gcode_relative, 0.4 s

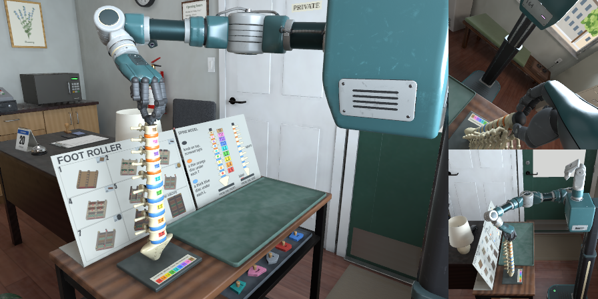R 510 140 404, 0 1 -100, -100 0 0, 20, tips 15 30 124, 24 64 125, 7 65 126, -10 40 63, -21 39 57. Base. Camera -90 606 522, 61 -75 -27, -78 -63 -1

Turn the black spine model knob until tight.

G91 G1 X0.5 Y-1.1 Z-0.8 A-0.2 B0.0 C-30.1 S4.9
M100 (ring) 0.1 0.0 -3.8
M100 (little) 0.5 0.0 -1.7
